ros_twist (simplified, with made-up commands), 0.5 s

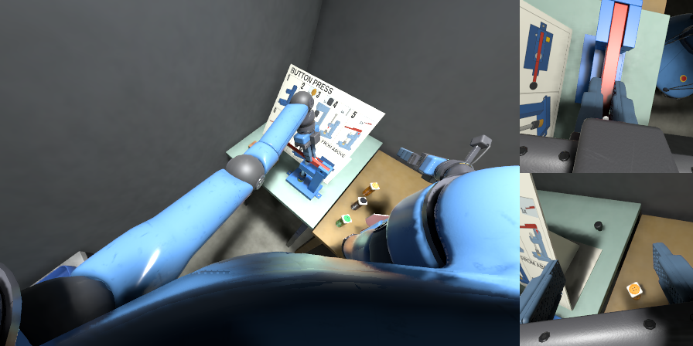R 344 -578 332, 75 -31 -58, -43 -90 -8, 94. L 480 -287 216, -36 -25 -90, -58 82 1, 13. Base. Camera 97 -12 800, 50 -9 -86, -17 -99 0

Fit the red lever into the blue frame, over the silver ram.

right_twist: {linear: {x: 0.000, y: 0.000, z: 0.000}, angular: {x: 0.00, y: 0.00, z: 0.00}}
right_gripper: {position: 0.094}
left_twist: {linear: {x: -0.001, y: -0.001, z: -0.005}, angular: {x: 0.00, y: 0.00, z: 0.00}}
left_gripper: {position: 0.024}
cmd_vel: {linear: {x: 0.000, y: 0.000}, angular: {z: 0.000}}
